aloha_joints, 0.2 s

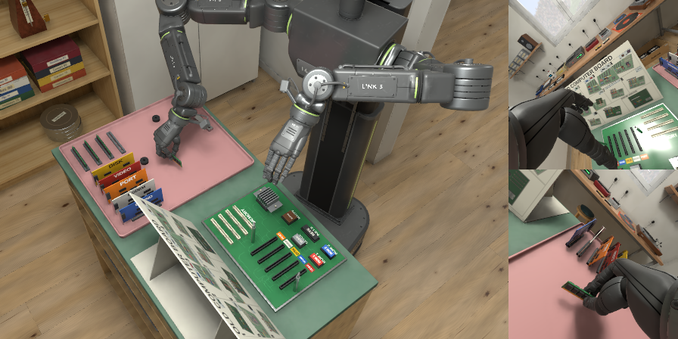R joints 88 63 -110 118 41 -64 87, 499 -270 60, -4 1 -100, 96 -26 -4, 4, tips 12 29 104, 20 44 106, 5 46 105, -8 35 51, -18 34 46. L joints 136 36 -118 111 89 -67 73, 515 111 330, 0 0 -100, -100 0 0, 81, tips 13 10 103, 18 -89 104, 3 -90 105, -11 -90 102, -24 -88 86. Torso joints 758. Base. Camera 1150 473 1202, -52 -35 -78, -61 79 4
[2.377, 0.637, -2.055, 1.941, 1.553, -1.163, 1.276, 1.00, 0.013, 0.010, 0.103, 0.018, -0.089, 0.104, 0.003, -0.090, 0.105, -0.011, -0.090, 0.102, -0.024, -0.088, 0.086, 1.537, 1.096, -1.927, 2.053, 0.723, -1.125, 1.510, 0.04, 0.012, 0.029, 0.104, 0.020, 0.044, 0.106, 0.005, 0.046, 0.105, -0.008, 0.035, 0.051, -0.018, 0.034, 0.046, 0.758, 0.000, 0.000, 0.000]

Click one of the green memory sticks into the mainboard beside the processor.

[2.379, 0.637, -2.053, 1.940, 1.556, -1.165, 1.273, 1.00, 0.013, 0.010, 0.103, 0.018, -0.089, 0.104, 0.003, -0.090, 0.105, -0.011, -0.090, 0.102, -0.024, -0.088, 0.086, 1.527, 0.880, -1.906, 2.074, 0.749, -1.270, 1.677, 0.00, 0.013, 0.035, 0.103, 0.020, 0.043, 0.105, 0.005, 0.045, 0.104, -0.008, 0.035, 0.051, -0.018, 0.034, 0.046, 0.756, 0.000, 0.000, 0.000]
